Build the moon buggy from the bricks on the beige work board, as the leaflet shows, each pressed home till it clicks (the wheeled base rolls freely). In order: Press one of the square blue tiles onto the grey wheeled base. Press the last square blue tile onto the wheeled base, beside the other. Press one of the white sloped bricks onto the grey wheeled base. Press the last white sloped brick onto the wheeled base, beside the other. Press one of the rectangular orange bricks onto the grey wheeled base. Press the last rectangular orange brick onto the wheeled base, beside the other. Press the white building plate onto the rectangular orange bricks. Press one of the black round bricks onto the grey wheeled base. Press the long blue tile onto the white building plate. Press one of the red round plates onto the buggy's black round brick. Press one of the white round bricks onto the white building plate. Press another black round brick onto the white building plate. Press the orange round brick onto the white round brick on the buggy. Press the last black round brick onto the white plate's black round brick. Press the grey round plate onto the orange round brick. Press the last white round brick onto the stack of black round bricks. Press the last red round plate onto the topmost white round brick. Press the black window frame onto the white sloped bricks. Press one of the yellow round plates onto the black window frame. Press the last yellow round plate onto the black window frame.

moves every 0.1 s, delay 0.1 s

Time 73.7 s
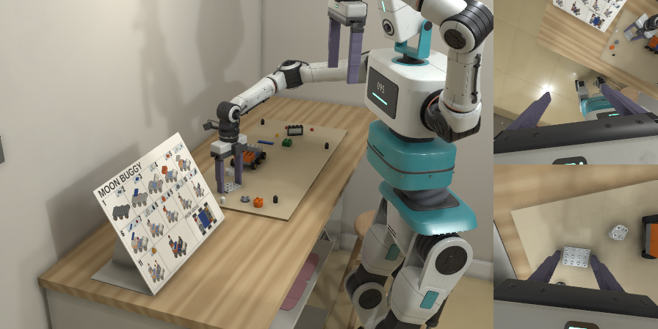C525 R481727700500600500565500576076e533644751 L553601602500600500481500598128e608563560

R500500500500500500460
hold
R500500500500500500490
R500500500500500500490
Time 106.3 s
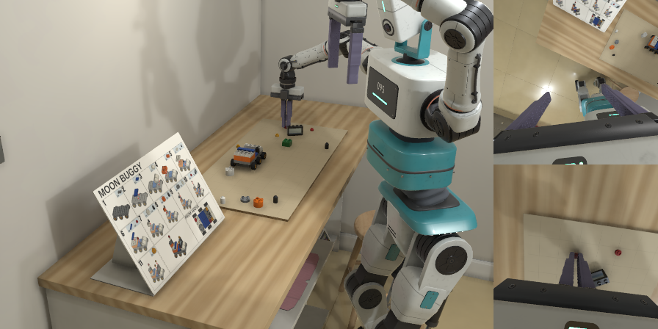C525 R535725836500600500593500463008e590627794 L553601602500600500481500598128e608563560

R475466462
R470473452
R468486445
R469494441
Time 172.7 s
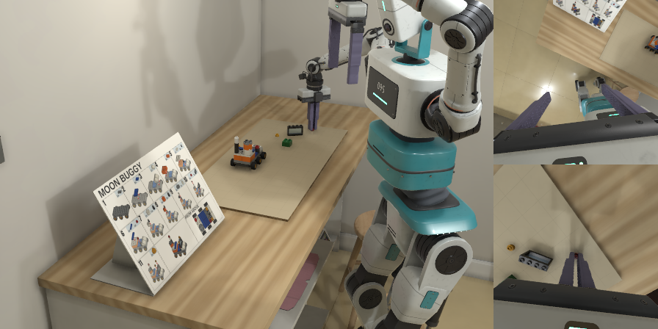C525 R563726832500600500592500539008e617625793 L553601602500600500481500598128e608563560

R489471490500499500500
R480463482500498500500
R470470474500497500500e495497501
R460482466499497499500
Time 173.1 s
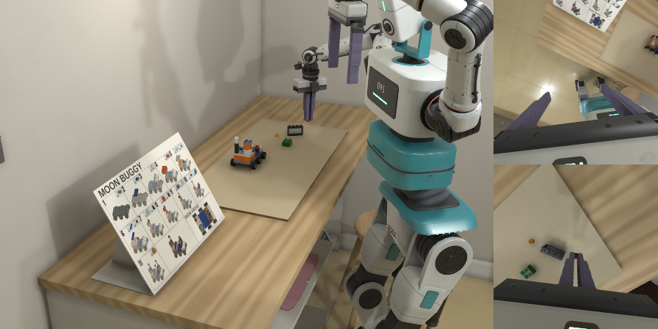C525 R555712825500600500591500541008e618621792 L553601601500600500480500598128e608563560

R454488460499496500500
R453489457500496500500
R453489455500496500500
R453489454500496500500
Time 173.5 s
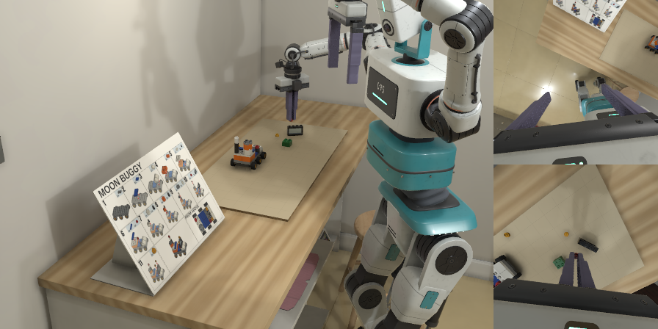C525 R534707806500600500588500547008e606622794 L553601602500600500481500598128e608563560

R455489453499496500500
R457488452499496500500
R459488450500496500500
R460488449500495501500
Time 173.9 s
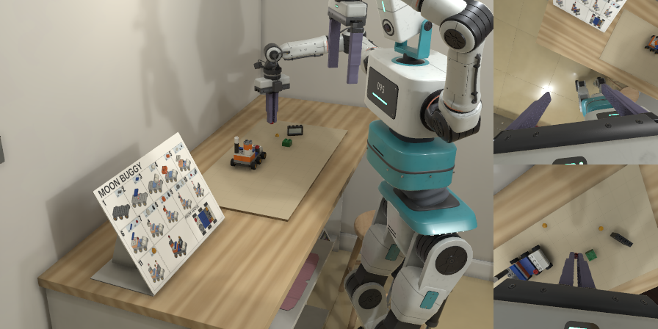C525 R517702788501600500586499551008e593626794 L553601602500600500481500598128e608563560

R461489448500495501500
R463489447500496500500
R464488446500496500500e453506482
R466488447499496500500e456502479
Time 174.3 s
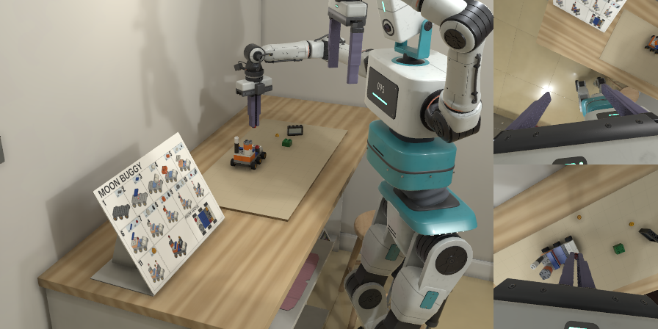C525 R498696761501600500582499558008e568632787 L553601602500600500481500598128e608563560

R470488454500497501500
R477491462500497501500
R484499474
R490506485
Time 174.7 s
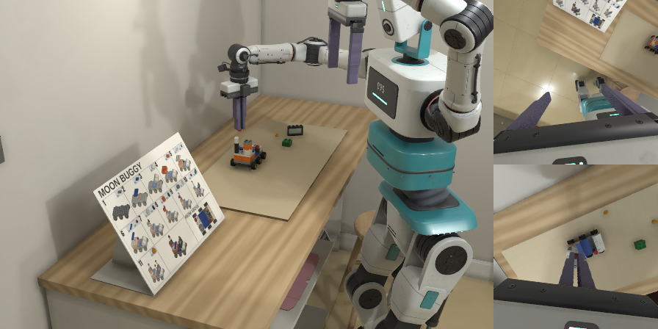C525 R488692745500600500579500561008e556632780 L553601602500600500481500598128e608563560

R496506493500499500500
hold
hold
hold
hold
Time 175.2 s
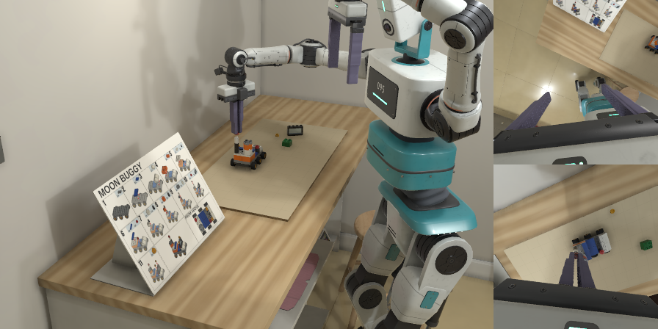C525 R486694742500600500579500562008e552633777 L553601602500600500481500598128e608563560

R500502500
R499503500
R499504500
R500505500
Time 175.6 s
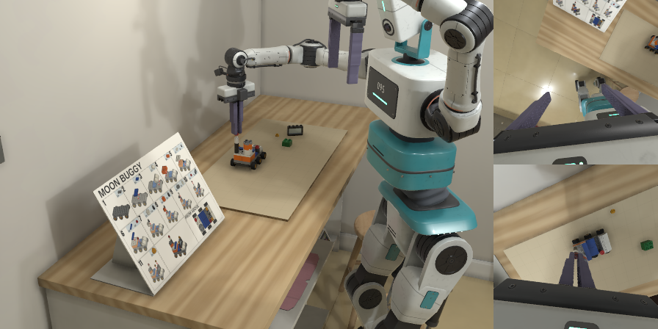C525 R486695742500600500579500562008e552633777 L553601602500600500481500598128e608563560

R500504500
R500503500
R500504500
R500505500
